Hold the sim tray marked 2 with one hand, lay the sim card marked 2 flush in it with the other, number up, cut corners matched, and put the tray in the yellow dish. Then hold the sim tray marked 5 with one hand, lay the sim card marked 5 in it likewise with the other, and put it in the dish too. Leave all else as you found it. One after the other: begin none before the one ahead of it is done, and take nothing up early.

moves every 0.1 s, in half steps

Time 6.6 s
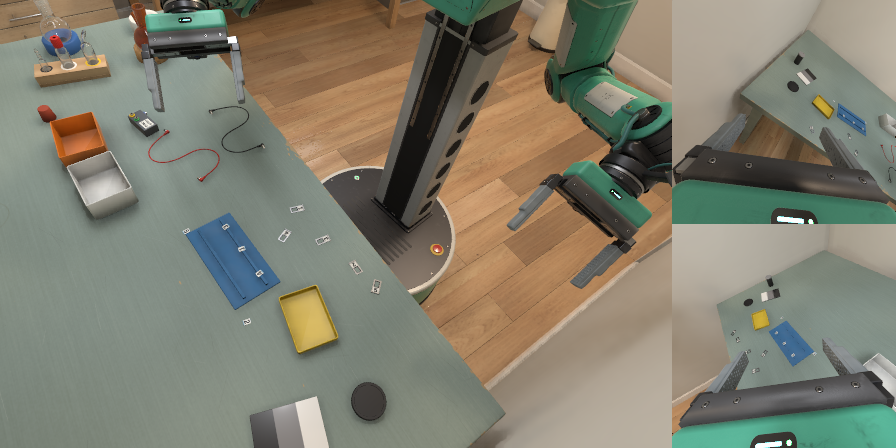C556 R455603367519557420402506481110e454619491 L581616313439558446423472557110e636617427

R502498501500500500460 L502498501
R505504497502504501460
R511514493506508502460
R524532484512514503500
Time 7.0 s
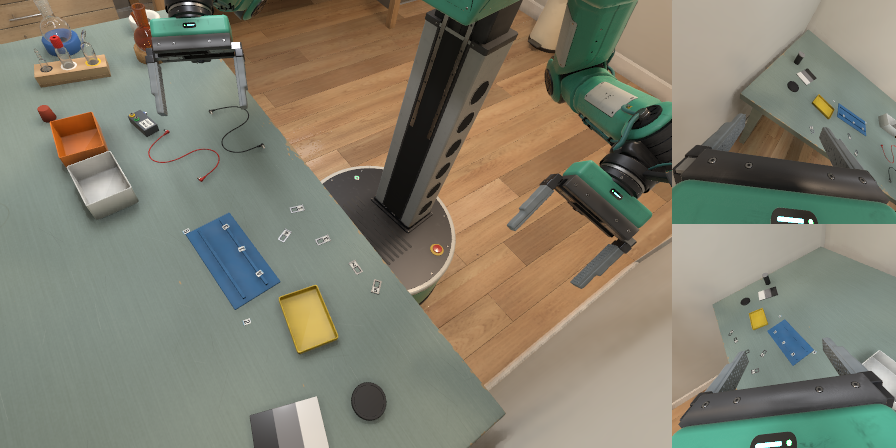C556 R456606366515560421401506485105e455620490 L581616313439558446423472557110e636617427

R533550474517524505500 L501500502
R541564466522532504460
R546570464524536503460
R546572464526536504500
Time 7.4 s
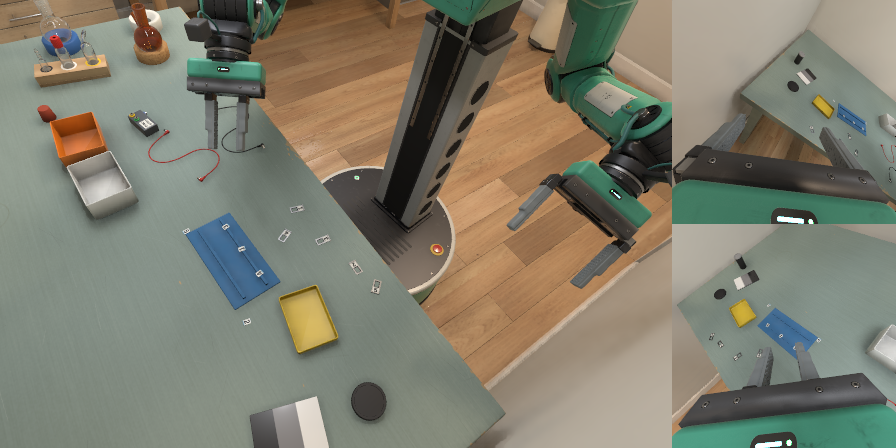C556 R465620358497572431400504509032e464625479 L581616313439558446423472557110e636617427

R546570464525534501500e530508434
R546568464525534499500e446464436
R542570464526536497500e405436426
R537570467524534497500e433442417
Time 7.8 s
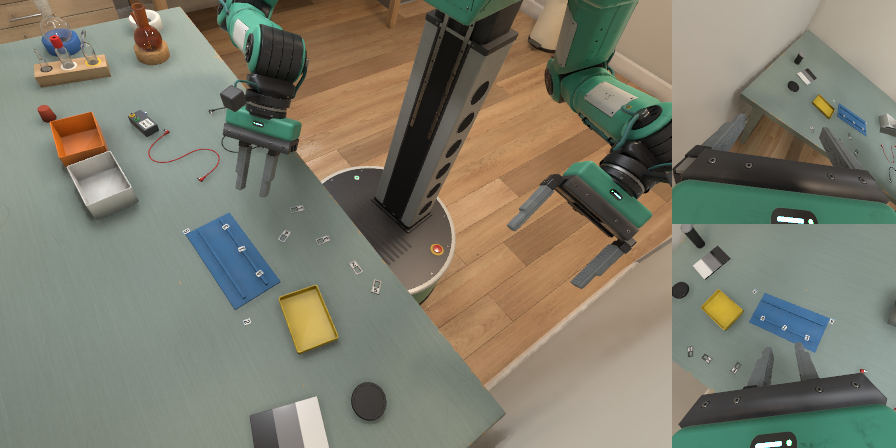C556 R474636350482584448406501535032e458620464 L581616313439558446423472557110e636617427

R541560466518528495500e480464419
R542544471514520496500e505480433
R533526479507512496500e512490453
R520512487e507496475
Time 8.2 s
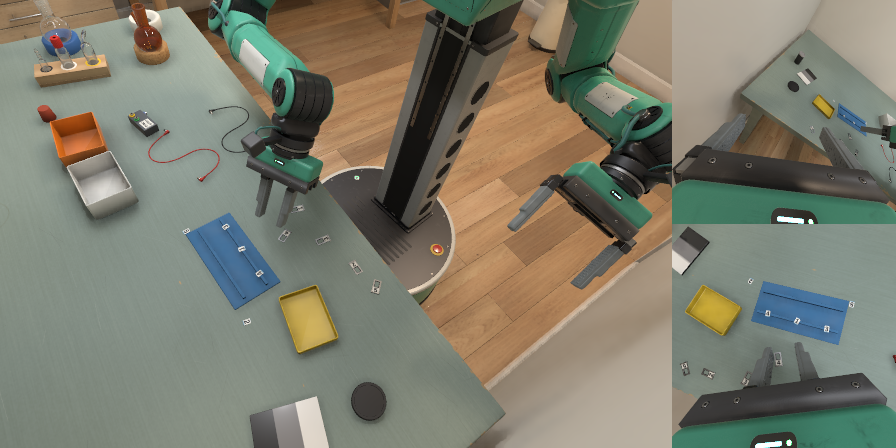C556 R482645343478588458412500547032e457615450 L581616313439558446423472557110e636617427

hold
R500500500500500500500
R499498502
hold
hold
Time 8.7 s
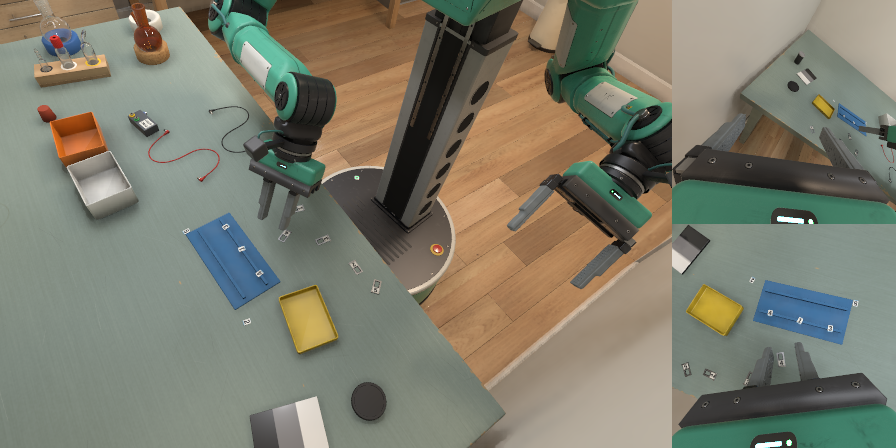C556 R482645343478588458412500547032e457615449 L581616313439558446423472557110e636617427

hold
hold
hold
R501496504
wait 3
R499494502e490492497
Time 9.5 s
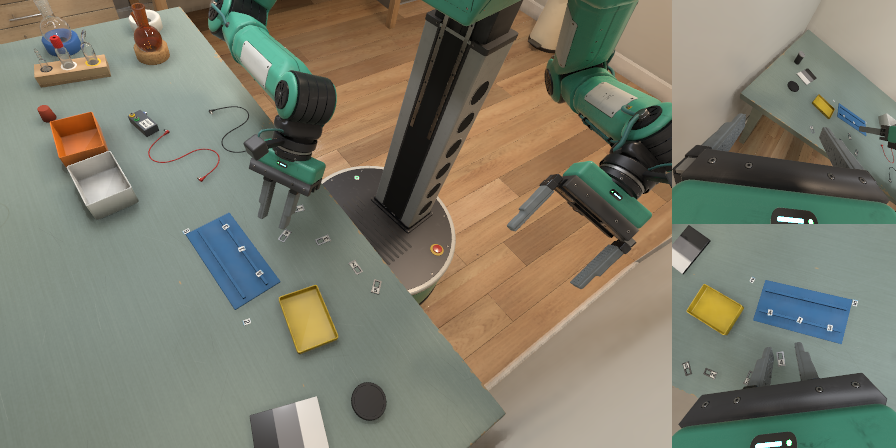C556 R482645343478588459412500547032e457615449 L581616313439558446423472557110e636617427

R499488502e483484493
R499482502e480480490
R501482502e480482490
R499484502e480482490
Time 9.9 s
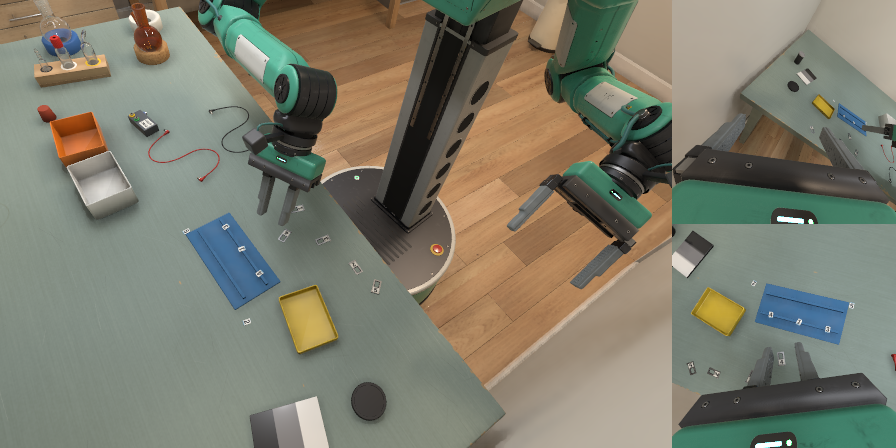C556 R482641343478588458412500547032e454611448 L581616313439558446423472557110e636617427

R501486502e481482492
hold
hold
hold
R501498502500498500500
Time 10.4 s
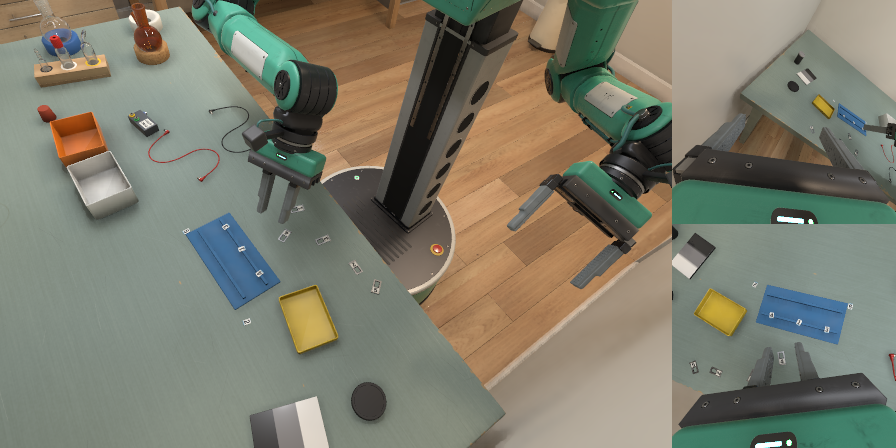C556 R482640343478588458412500547032e451609447 L581616313439558446423472557110e636617427

R509502498501492498500
R523506494501480496500
R539510489500468494500e502502501
R552512486497456491500e503506503
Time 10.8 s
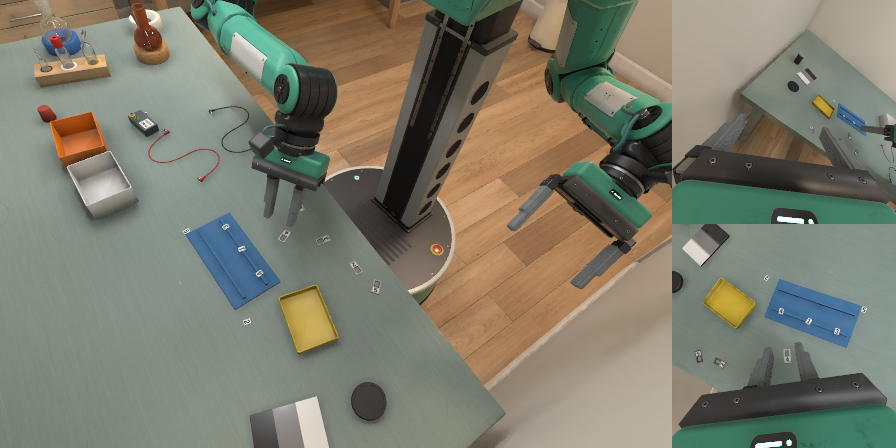C556 R487642342486589456406502535032e451609446 L581616313439558446423472557110e636617427

R567514485493444489500e505506506
R576512483487438488500e503504505
R583506481481434488500e505504506
R583498481474436488500e505506506
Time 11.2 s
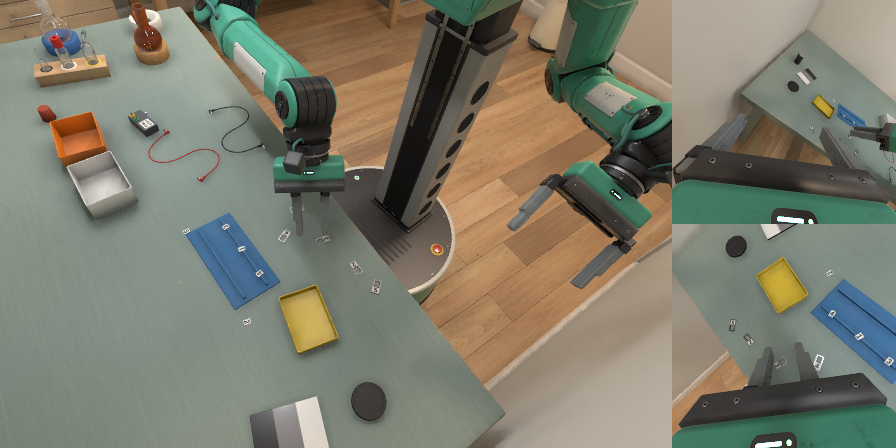C556 R502645337513585449401510491032e452610447 L581616313439558446423472557110e636617427

R581488480469438486500e505506506
R574482482466444488500e503506505
R563478483463452491500e503506505
R552476486462462493500e503506505
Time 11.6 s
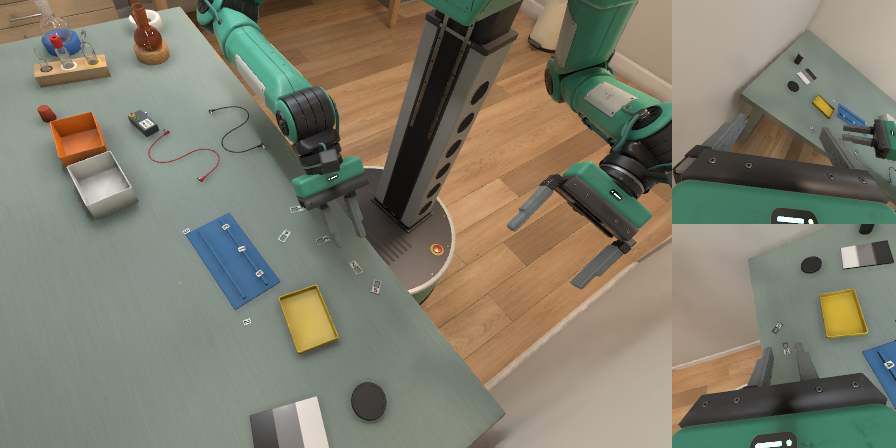C556 R518642333542570442414509450032e453611448 L581616313439558446423472557110e636617427

R539474487464472494500e502504507
R528476490471480493500e503502505
R519482493478486496500
R511490497486492498500
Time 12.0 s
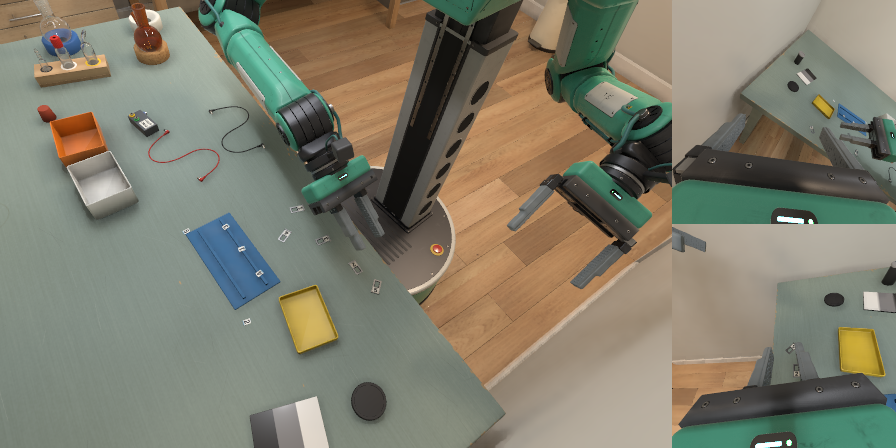C556 R524637330554555436424500435032e454612449 L581616313439558446423472557110e636617427

hold
R501498502
hold
hold
R499502502
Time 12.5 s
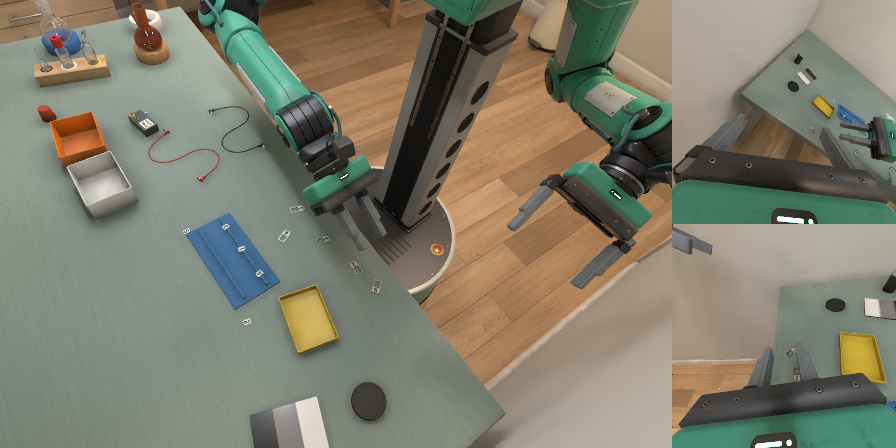C556 R525637330555553436424499434032e454612449 L581616313439558446423472557110e636617427

R497508503500502500500
R494518505
R493526504502504501500
R490532505
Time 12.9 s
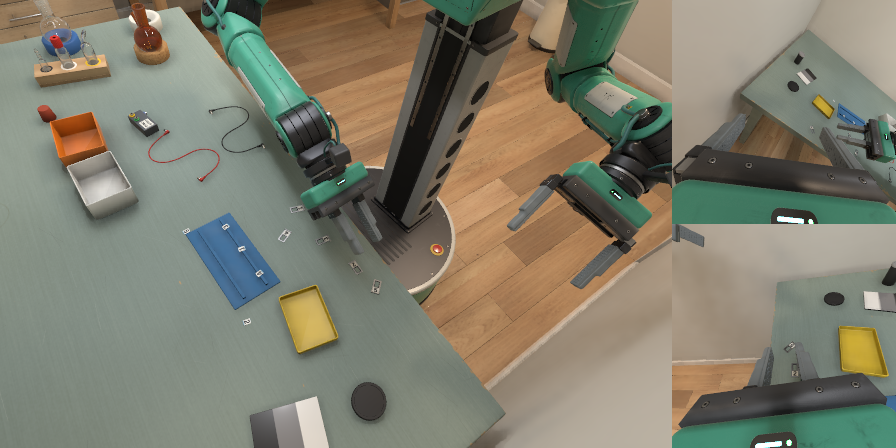C556 R524642330553554435423499436032e454613450 L581616313439558446423472557110e636617427

R490532505502504501500
R490534505502504501500
R493534504502504501500
R492532506502504501500
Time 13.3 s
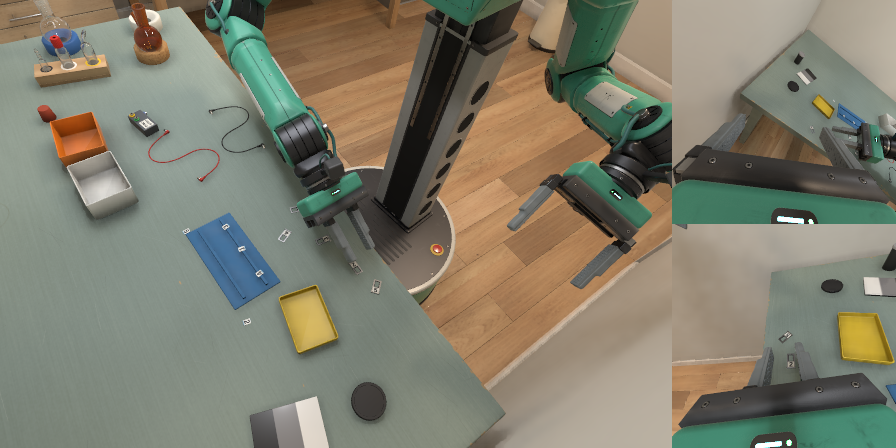C556 R522649331552555434421500438032e456615452 L581616313439558446423472557110e636617427

R492528506502504501500
R493522504
R495514503
hold
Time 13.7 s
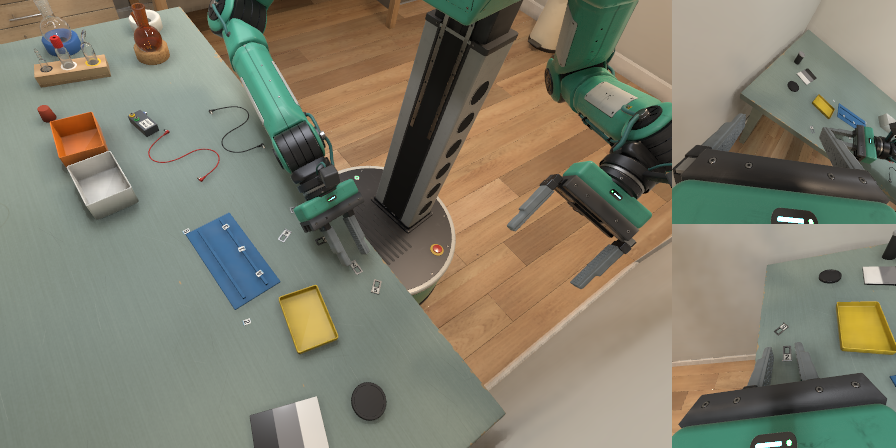C556 R520654331551556434421500439032e457616453 L581616313439558446423472557110e636617427

hold
R501498502
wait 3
R499500502500504500490
R499504502500508500500
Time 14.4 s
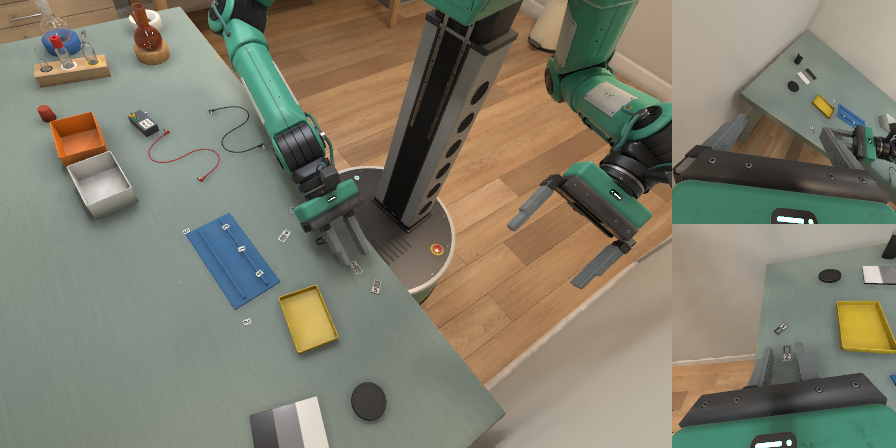C556 R520654331550556434420500440024e457616453 L581616313439558446423472557110e636617427

R499506502500510500500
R499506502500510500500
R499506502500510500500
R498506499500510500500
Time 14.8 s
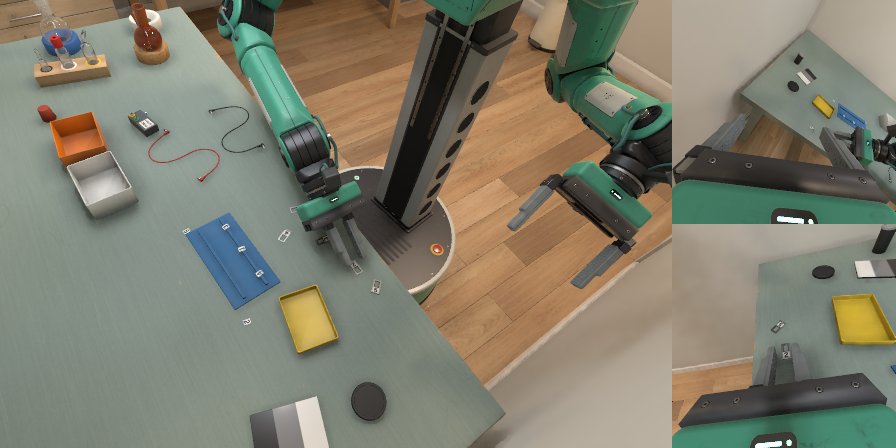C556 R520655331545556430416500446022e461619456 L581616313439558446423472557110e636617427

R499506502500508500500
R499504502
R501502502
R500502500
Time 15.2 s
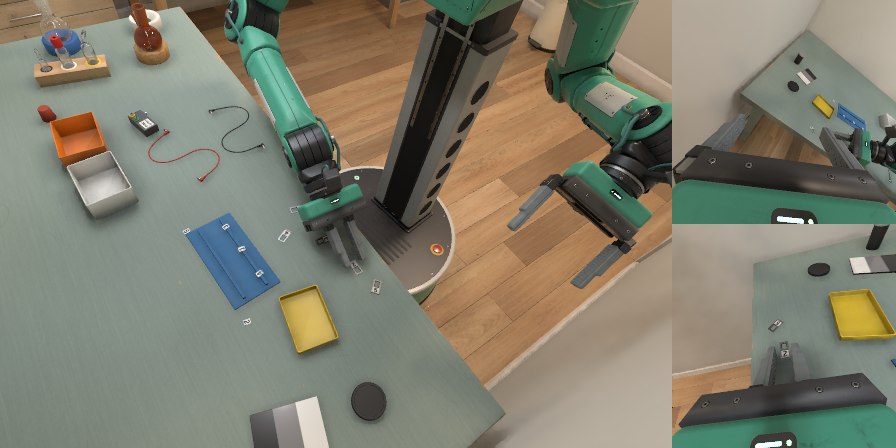C556 R520657331543556429414501449022e463621457 L581616313439558446423472557110e636617427

R501504502
R501498502
hold
hold
hold
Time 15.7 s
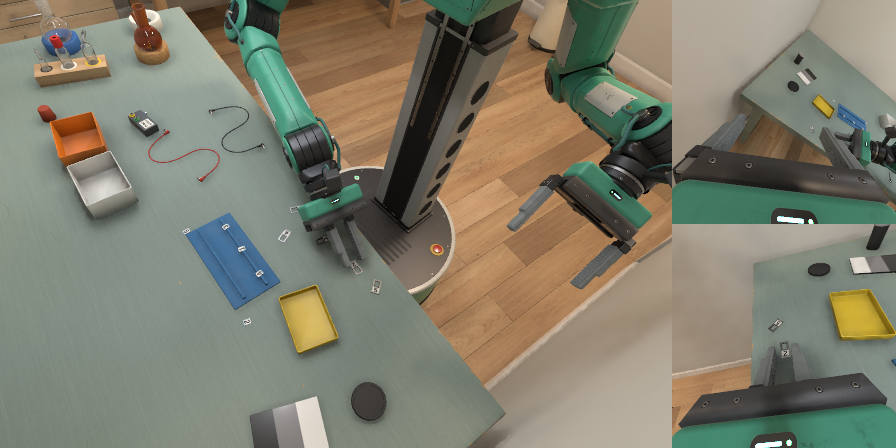C556 R520657331543556429414501449022e463621457 L581616313439558446423472557110e636617427

hold
hold
R499498502500500500489
hold
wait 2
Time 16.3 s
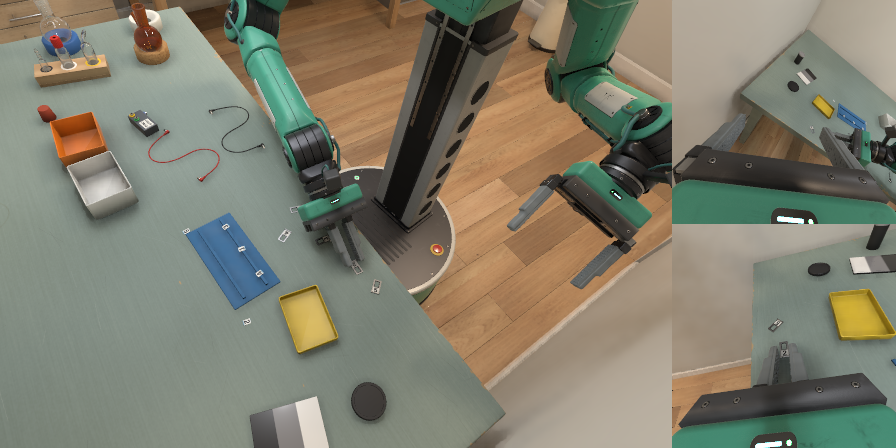C556 R520657331543556429414501449015e463621457 L581616313439558446423472557110e636617427

R501498502499500502495
R501498502499500502504
hold
R500498500
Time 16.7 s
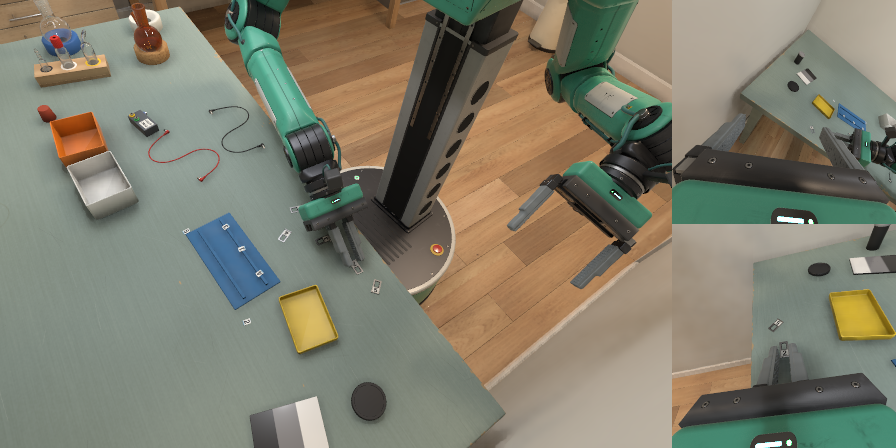C556 R520657331542556429414500449015e464621457 L581616313439558446423472557110e636617427

hold
hold
hold
R501492502
R501484504
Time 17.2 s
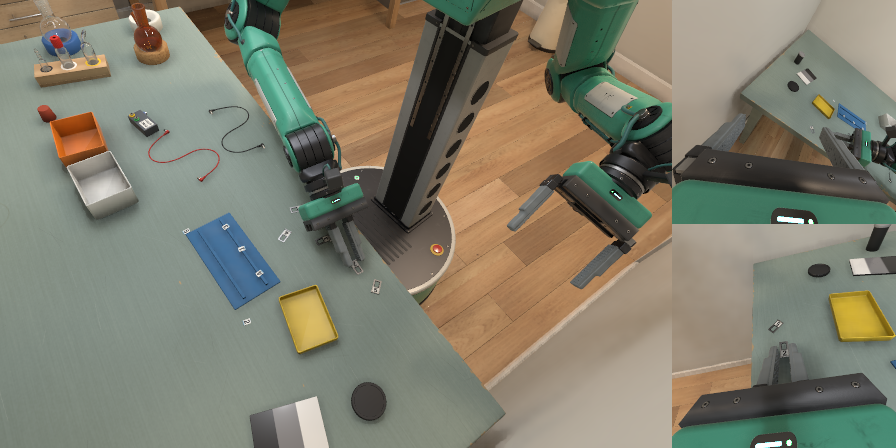C556 R520656331542556429414500449015e464621457 L581616313439558446423472557110e636617427

R497474503
R494468507500494500500
R483470516500482500500
R467476528500470500500
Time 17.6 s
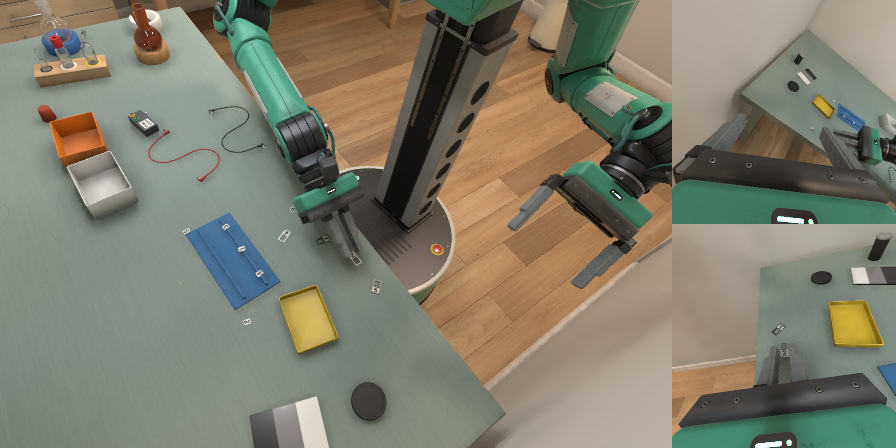C556 R517650333548556433419500442015e458618456 L581616313439558446423472557110e636617427

R449484537501456498500e425446499
R441492543501448498500e445456502
R438494548501442498500e457464498
R437492550500440500500
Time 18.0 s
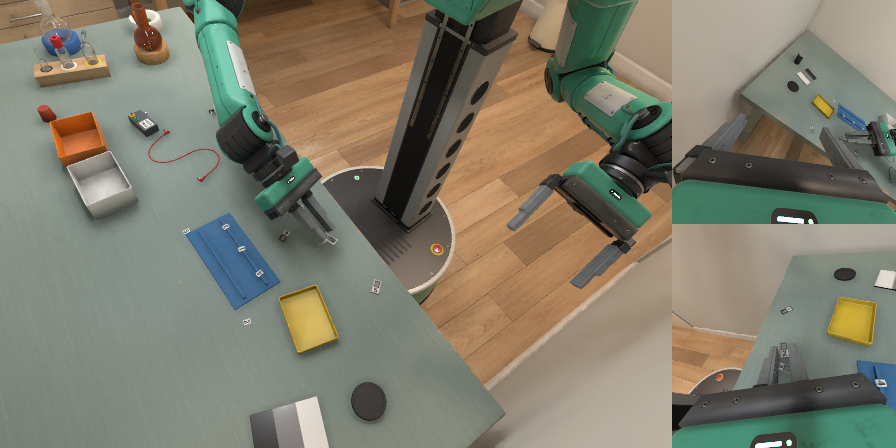C556 R505649342569557455445500416015e445608456 L581616313439558446423472557110e636617427

R438494548500442500500
R441494545499450498500
R453498538501466498500
R464502531500480500500
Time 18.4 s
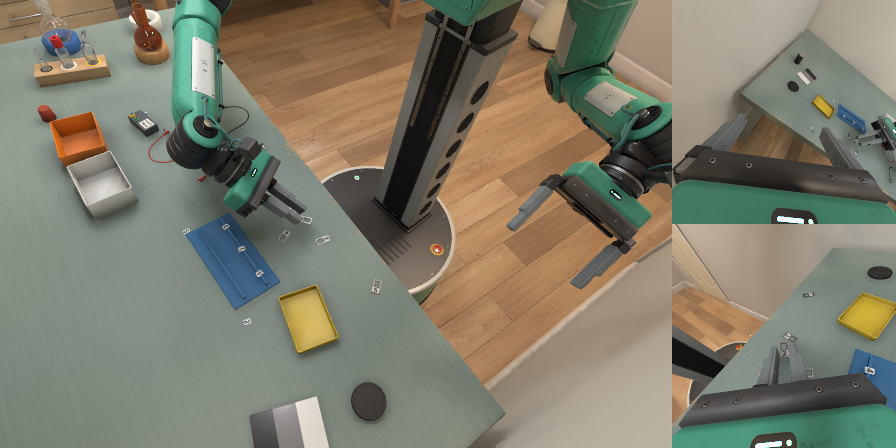C556 R494648350580556478473500404015e441603454 L581616313439558446423472557110e636617427

R475504520
R486504512
R494502507
R497500503
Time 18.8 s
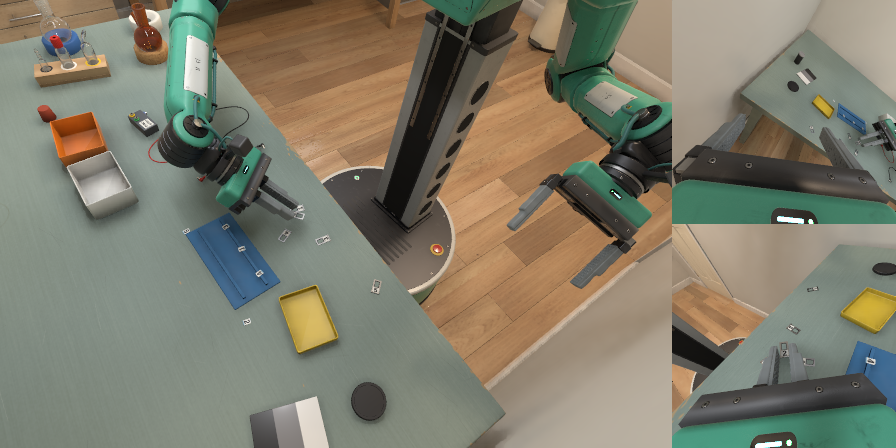C556 R491649352580556480476500403015e440603455 L581616313439558446423472557110e636617427

hold
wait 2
L499498502
L494496500501500502500
L486496498503498505500e502504488
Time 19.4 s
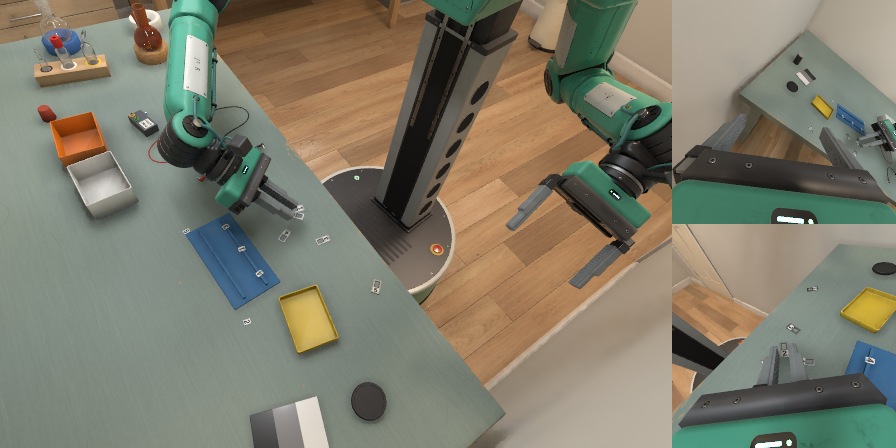C556 R491649352580556480476500403015e440603455 L580616313438558446423471557110e635617427

L477494493503498509500e506506481
L469492493507498512500e505508475
L459488492508496515500e503510468
L449486489511496518500e506512460
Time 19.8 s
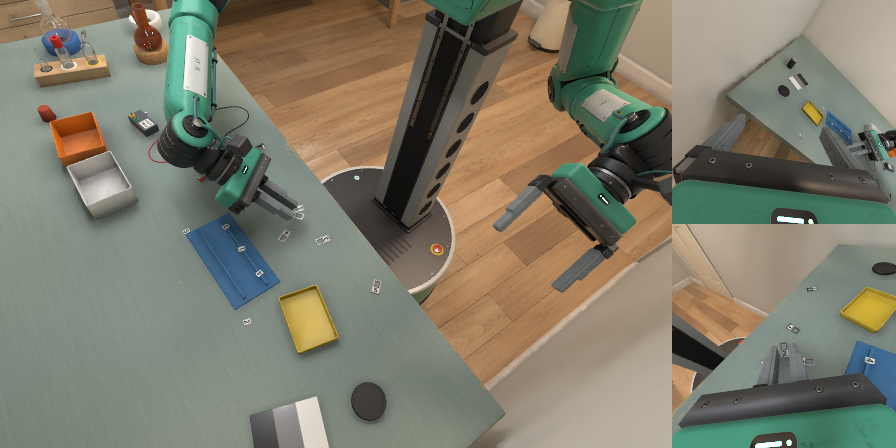C556 R491649352580556480476500403015e440602455 L572614311434554448425460553110e637619422

L443484489513496520500e506514452
L436482491515496521500e507514448
L429478493518496524500e506516439
L422476496520496525500e505514433
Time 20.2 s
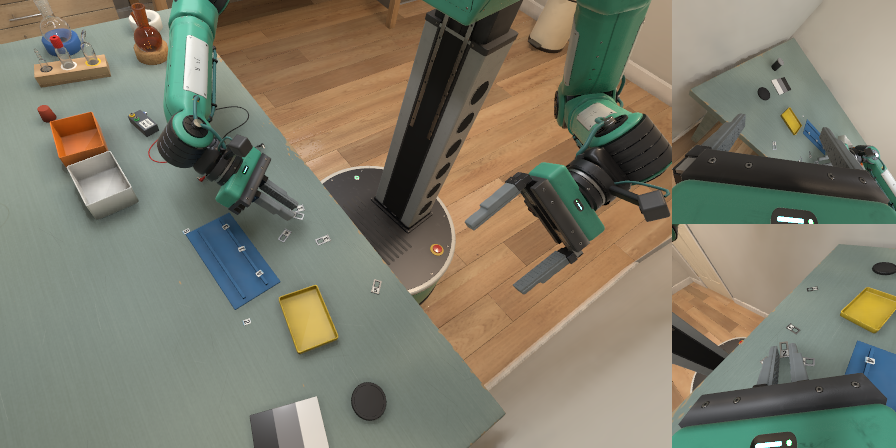C556 R491649352580556480476500403015e440602455 L558610308427549452432442545110e638622411

L416474500522498525500e507512429
L413472505526498526500e506510423
L411472511527498527500e506508418
L409472517530498526500e505504414
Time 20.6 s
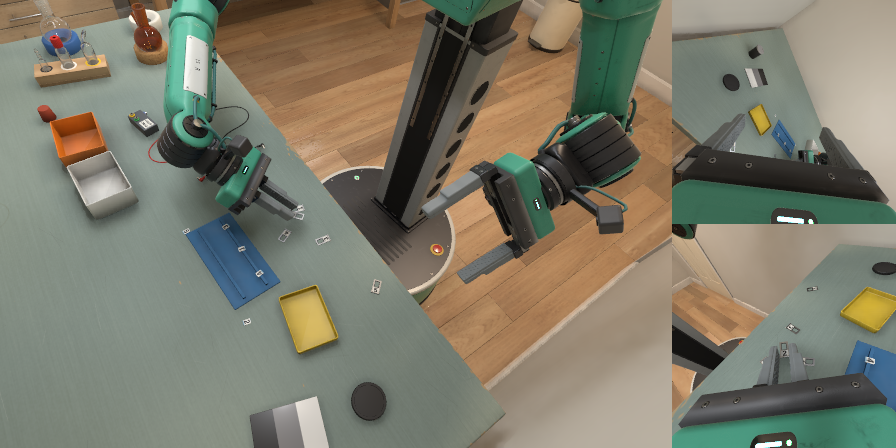C556 R491649352580556480476500403015e440602455 L539605309419543459444423531110e639624395

L407470525534500527500e504500409
L394462535536508532500e498496395
L368444550536520542500e486496379
L354418563530534555500e471494372
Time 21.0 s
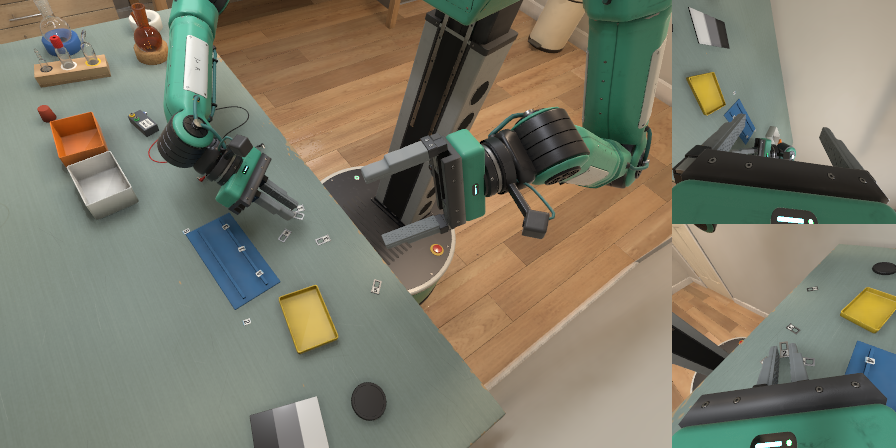C556 R491649352580556480476500403015e440602455 L513595318407528477469406513110e637624374

L362400563520540565500e459492379
L386392547518536566500e456486389
L409396525519526562500e454480395
L429410502523514555500e457472400
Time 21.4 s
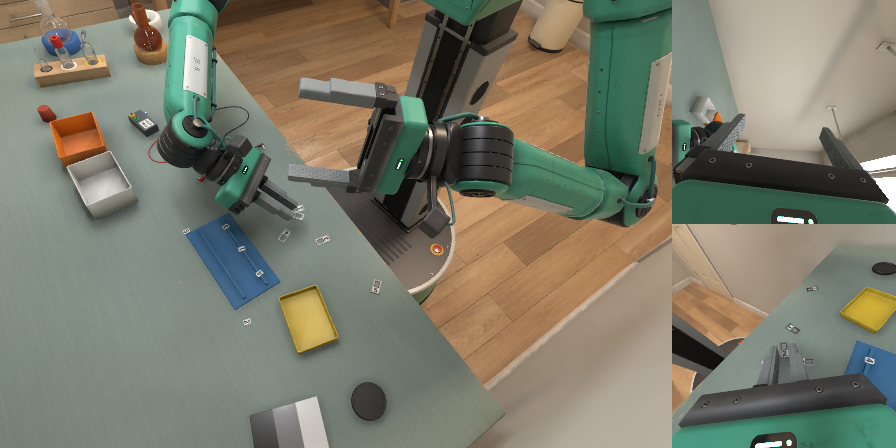C556 R491649352580556480476500403015e440602455 L490574326401485500515401500110e628621351

L441426482530504546500e458468402
L448446470535498536500e461460405
L451462467538494526500e463452408
L458480465540492518500e467448415
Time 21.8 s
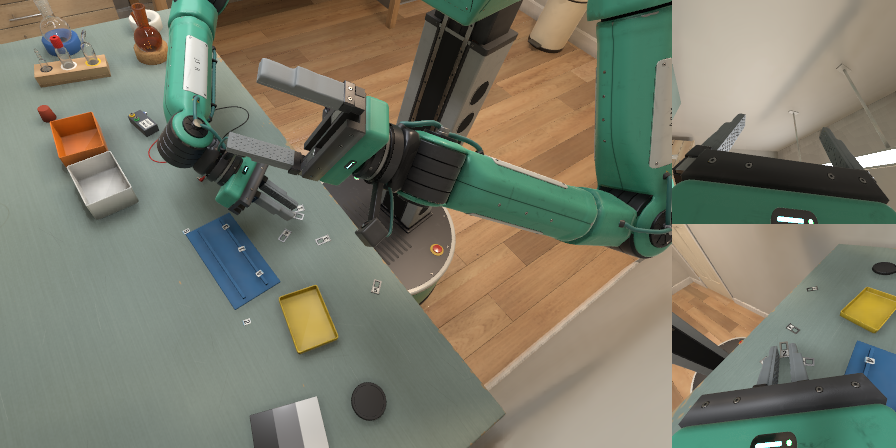C556 R491649352580556480476500403015e440602455 L479565319408462491539411475110e620613331

L468496459540490514500e471444421
L479510450536486511500e477442429
L487520438535482508500e482438434
L498528430532478503500e486438442
